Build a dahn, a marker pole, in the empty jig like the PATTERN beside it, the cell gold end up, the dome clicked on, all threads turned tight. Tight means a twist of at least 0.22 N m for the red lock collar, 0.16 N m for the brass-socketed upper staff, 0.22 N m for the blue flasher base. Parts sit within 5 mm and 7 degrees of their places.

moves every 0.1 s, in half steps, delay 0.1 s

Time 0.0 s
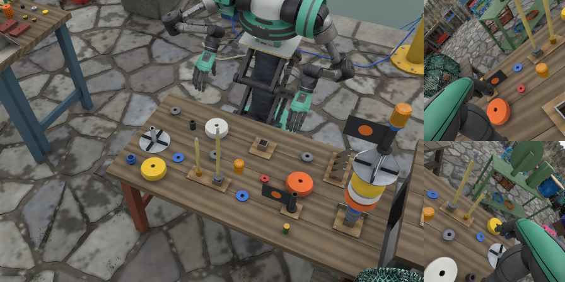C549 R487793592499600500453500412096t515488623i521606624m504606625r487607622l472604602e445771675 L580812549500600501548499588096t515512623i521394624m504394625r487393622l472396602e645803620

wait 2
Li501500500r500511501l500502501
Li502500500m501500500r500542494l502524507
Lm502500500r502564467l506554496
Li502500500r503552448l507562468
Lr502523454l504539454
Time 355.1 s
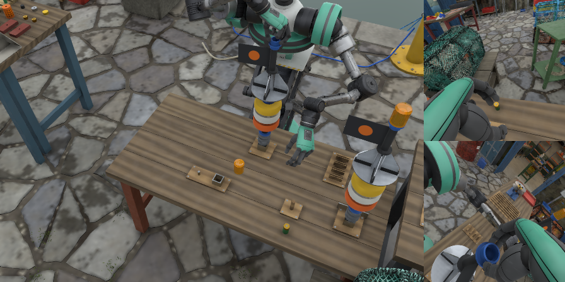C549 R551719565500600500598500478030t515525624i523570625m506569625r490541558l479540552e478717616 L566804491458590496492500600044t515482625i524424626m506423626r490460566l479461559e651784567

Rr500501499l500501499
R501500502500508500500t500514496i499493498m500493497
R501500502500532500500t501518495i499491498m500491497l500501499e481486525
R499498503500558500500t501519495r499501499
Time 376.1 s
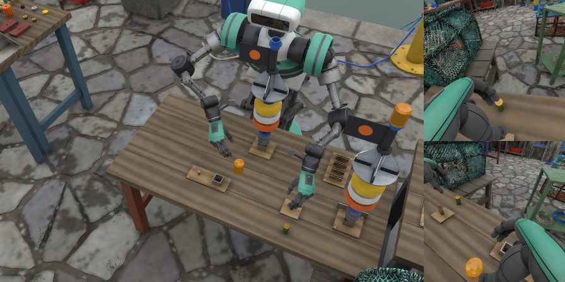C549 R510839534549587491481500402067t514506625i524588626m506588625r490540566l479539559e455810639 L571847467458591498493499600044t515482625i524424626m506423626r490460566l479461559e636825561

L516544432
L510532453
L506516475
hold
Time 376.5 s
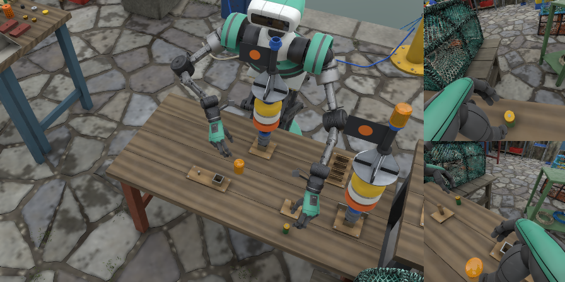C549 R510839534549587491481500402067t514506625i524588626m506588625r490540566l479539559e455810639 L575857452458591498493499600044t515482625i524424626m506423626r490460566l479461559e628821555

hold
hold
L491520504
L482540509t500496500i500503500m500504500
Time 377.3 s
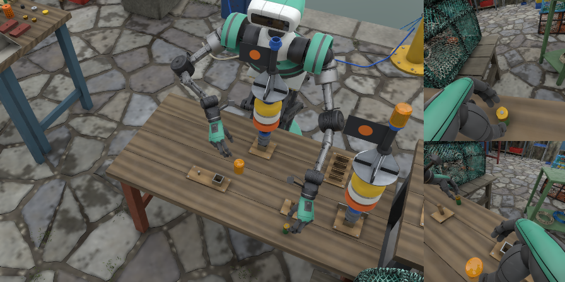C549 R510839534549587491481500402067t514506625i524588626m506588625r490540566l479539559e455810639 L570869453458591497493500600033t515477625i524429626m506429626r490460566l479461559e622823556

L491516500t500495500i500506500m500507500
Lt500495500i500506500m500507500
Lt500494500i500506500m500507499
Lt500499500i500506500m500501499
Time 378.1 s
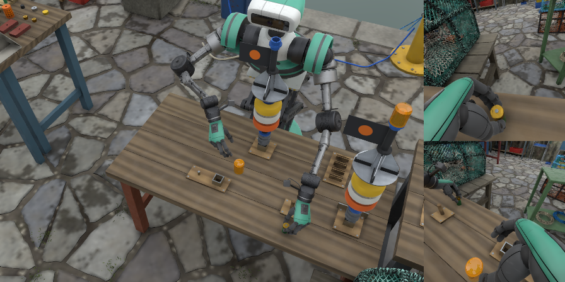C549 R510839534549587491481500402067t514506625i524588626m506588625r490540566l479539559e455810639 L568872453458591497493500600020t515473625i524438626m507437626r490460566l479461559e621823556

Lr500500497
Lr500500497l501499498
Ll500500498
Lr500500497l500500498
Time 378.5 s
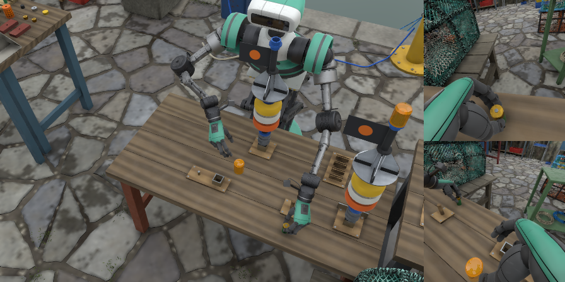C549 R510839534549587491481500402067t514506625i524588626m506588625r490540566l479539559e455810639 L568872453458591497493500600019t515472625i524438626m507438626r490460562l479460556e621823556

Li499506498r500500497l500500498
Lt501486496l500499498
L501494502m499508497r500499498l500499498
L502472504r500499498l500499498
L502444508500502500500
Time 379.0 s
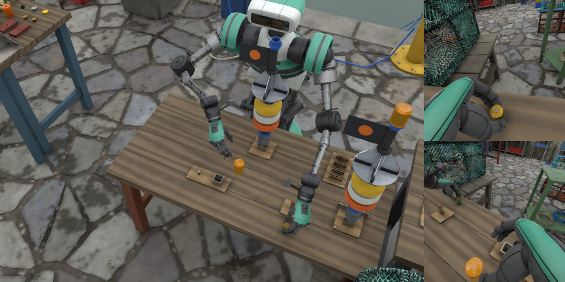C549 R510839534549587491481500402067t514506625i524588626m506588625r490540566l479539559e455810639 L568871453458591497493500600019t515472625i524438626m507438626r490460558l479459552e622823556

L502420530500510500500
L502406555500520500500t501484496i499507498r499499499l500499499
L505400569500528500500t501483496m500509497e563492511
L504396572502534499500r499498499
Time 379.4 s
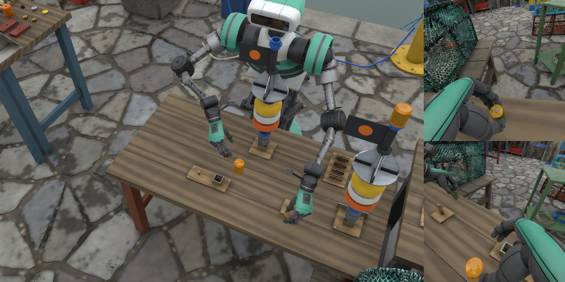C549 R510839534549587491481500402067t514506625i524588626m506588625r490540566l479539559e455810639 L569853460458591500502501600019t515472625i524438626m506438626r490459557l478458551e632823559

L500394564502542499500
L499392556503548501500m499509496
L497388553503546501500
L493384555502540499500
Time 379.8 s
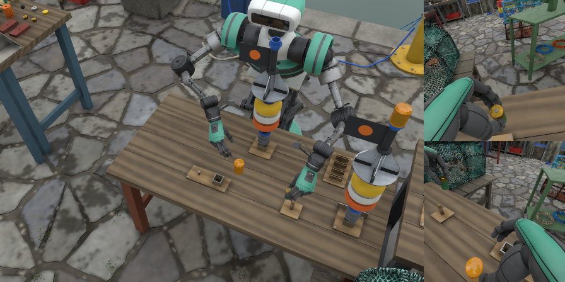C549 R510839534549587491481500402067t514506625i524588626m506588625r490540566l479539559e455810639 L569830474460591513532500595019t515472625i524438626m507438626r490457556l478458551e639817556

L492384557500530500500
L492388562501524502500
L491390564503520501500
L490390565502518499500
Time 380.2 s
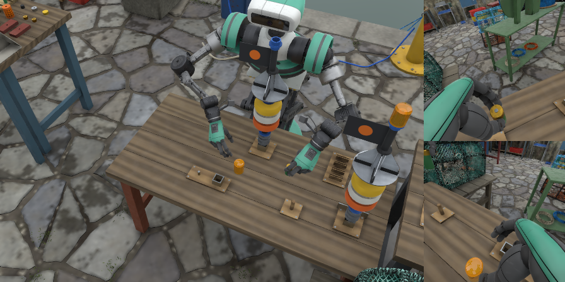C549 R510839534549587491481500402067t514506625i524588626m506588625r490540566l479539559e455810639 L567807487464591521551500586019t515472625i524438626m506438626r490457556l478458551e639810552

L490390567500518500500
L491392569500516500500
L491392569502514499500e497442475
L491392569502514499500e511426477
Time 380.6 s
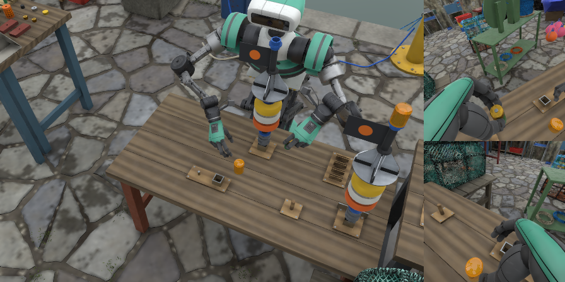C549 R510839534549587491481500402067t514506625i524588626m506588625r490540566l479539559e455810639 L565786499466591525560500580019t515472625i524438626m506438626r490457556l478458551e637804548

L492392571501514502500e520414481
L492394571501514502500e518412487
L492394571503512501500e512408492
L492394571503512501500e505408496
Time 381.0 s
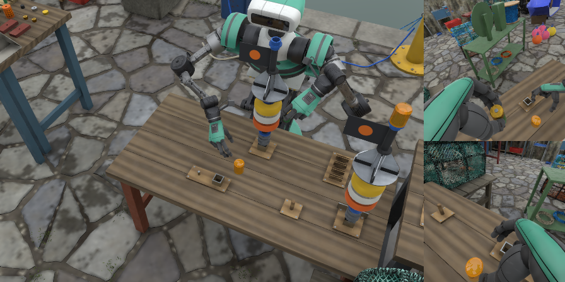C549 R510839534549587491481500402067t514506625i524588626m506588625r490540566l479539559e455810639 L563761516470591529569500573019t515472625i524438626m506438626r490457556l478458551e640781543

L492394571500512500500e495410498
L492394571500512500500e487412502
L490394571501512502500e486412507
Re500504500 L492396571501510502500e485412514
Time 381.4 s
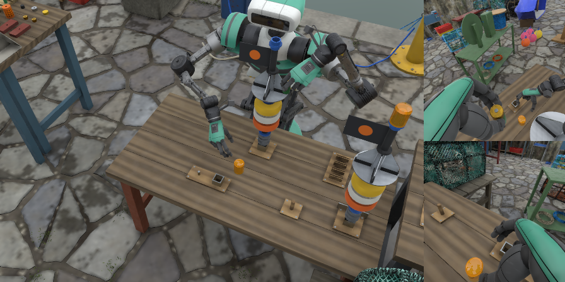C549 R510839534549587491481500402067t514506625i524588626m506588625r490540566l479539559e455810639 L561740530472591531574500567019t515472625i524438626m506438626r490457556l478458551e639766543

L493400568500510500500e483416520
L493404568500510500500e481416525
L493412563500510500500e484422530
L494418556501508502500e476432529
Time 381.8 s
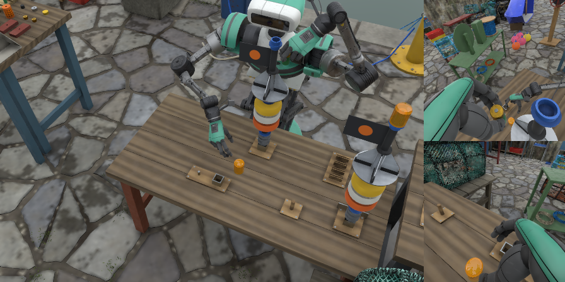C549 R510839534549587491481500402067t514506625i524588626m506588625r490540566l479539559e455810639 L560716546475591534580500560019t515472625i524438626m506438626r490457556l478458551e634743549

L495434545501506502500t500483495i498508497m500508497e479446526
L496454533500504500500e489458523
L500474518e499476516
hold
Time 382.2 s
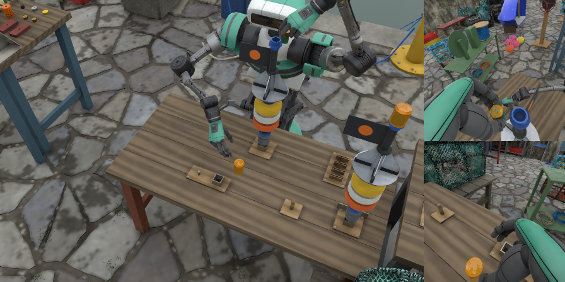C549 R510839534549587491481500402067t514506625i524588626m506588625r490540566l479539559e455810639 L559704555476591535582500557019t515472625i523438625m507438626r490457556l478458551e631734554

hold
hold
hold
hold
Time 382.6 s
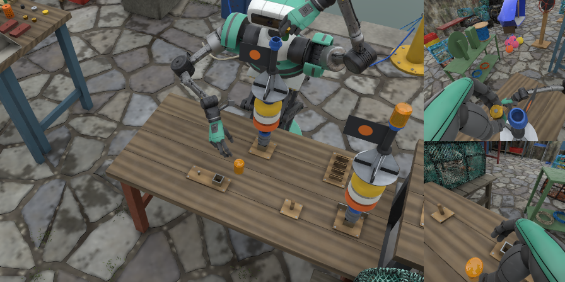C549 R510839534549587491481500402067t514506625i524588626m506588625r490540566l479539559e455810639 L559704555476591535582500557019t515472625i523438625m507438626r490457556l478458551e631734554

L488502517497502499500
L475508530495502498500
L469512537492500497500
L473512536
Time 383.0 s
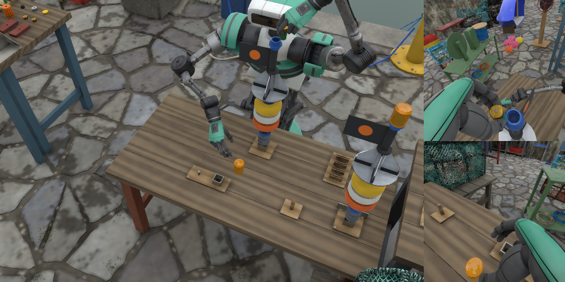C549 R510839534549587491481500402067t514506625i524588626m506588625r490540566l479539559e455810639 L556704558477591533583500556019t515472625i523438625m507438626r490457556l478458551e630733554

L481514525497500499500
L493518512497500499500
L499522503
L500522500
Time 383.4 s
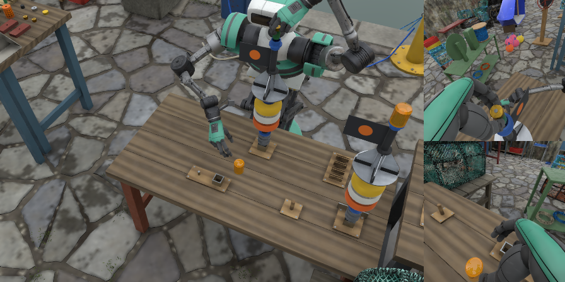C549 R510839534549587491481500402067t514506625i524588626m506588625r490540566l479539559e455810639 L552708564478593530583501556019t515472625i523438625m507438626r490457556l478458551e630734553

L500522500
L501522502
L501514502
hold
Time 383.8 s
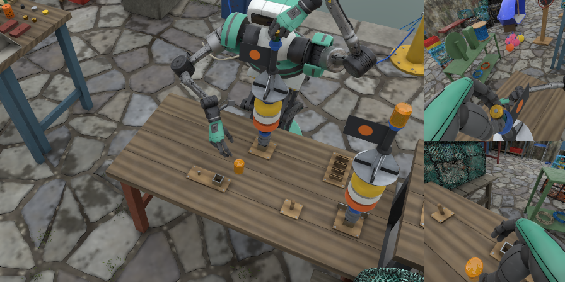C549 R510839534549587491481500402067t514506625i524588626m506588625r490540566l479539559e455810639 L552713564478593530583502556018t515472625i523438625m507438626r490457556l478458551e632737552

hold
hold
hold
hold
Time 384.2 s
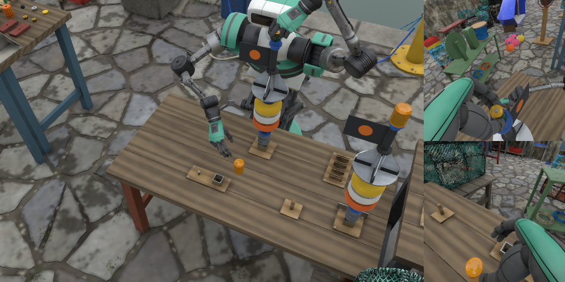C549 R510839534549587491481500402067t514506625i524588626m506588625r490540566l479539559e455810639 L552713564478593530583502556018t515472625i523438625m507438626r490457556l478458551e632737552

hold
hold
hold
hold
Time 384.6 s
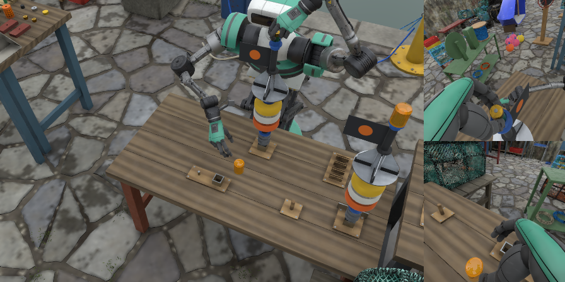C549 R510839534549587491481500402067t514506625i524588626m506588625r490540566l479539559e455810639 L552713564478593530583502556018t515472625i523438625m507438626r490457556l478458551e632737552

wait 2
Lt500487497i500505499m499506498
L500500500t500496499i500502499m500502499
Lt500501500i500499500m500499500
Lt500501500i499499500
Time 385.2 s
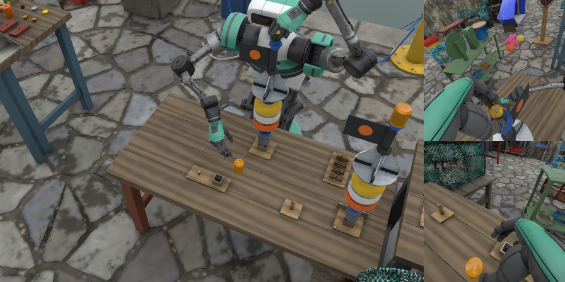C549 R510839534549587491481500402067t514506625i524588626m506588625r490540566l479539559e455810639 L552713564478593530583501556020t515473625i524437625m507437626r490457556l478458551e632737552

L500500500t500502500i499498500m500498500
Lt500502500i500498500m500498500
Lt500505500i500494500m500493500r500501501l500501501
Lt500505499i500493500m500492499r500503503
Lt500503499i500494500r500502506l501502505
Lm500497499r500501504l501501503
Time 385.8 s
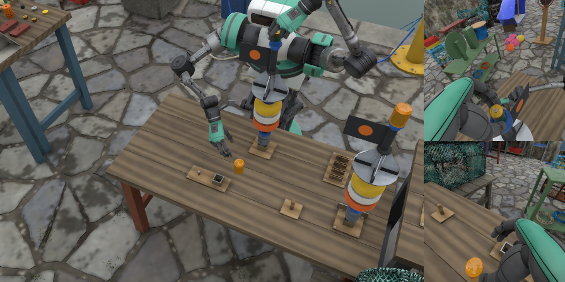C549 R510839534549587491481500402067t514506625i524588626m506588625r490540566l479539559e455810639 L552713564478593530583501556032t515478625i523431625m507430626r490459557l478459551e632737552

R501504502 L502494499t500501500i500498500r500500503l501501506
R504526503 L505476493t500504500i500495500m500496500r500500502
R507550505 L510456484t500500501i501500500m500501500l500501504
R507558505 L514454464t500499500r500500502l500500502
